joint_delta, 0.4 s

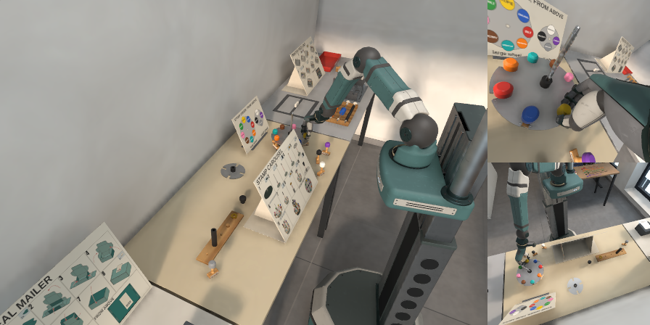R joints 53 62 92 -11 13, 449 -485 116, 11 7 -99, 45 -89 -1, 20, tips 16 27 124, 24 62 125, 6 61 125. Torso joints 796. Base. Camera 366 1128 1139, 20 -77 -61, -97 -26 1

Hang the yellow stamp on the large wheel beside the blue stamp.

R462483546472499485t500511497i499497499m500493497 B500500500
